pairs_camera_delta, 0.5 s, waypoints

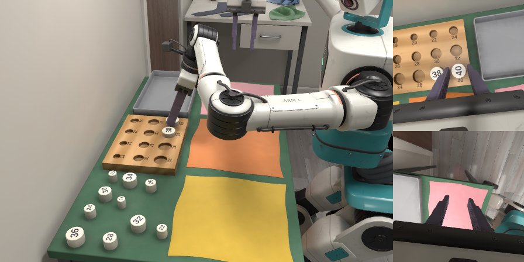R 165 -300 1310, -2 88 48, 99 7 -10, 50. L -70 -45 1099, -34 76 55, 12 -54 83, 46. Base. Camera 1468, 0 -83 -55

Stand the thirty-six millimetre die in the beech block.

R: position x=+0 y=+0 z=+0 | L: position x=-10 y=-4 z=-31 | base forward=+0 left=+0 turn_left=+0.0
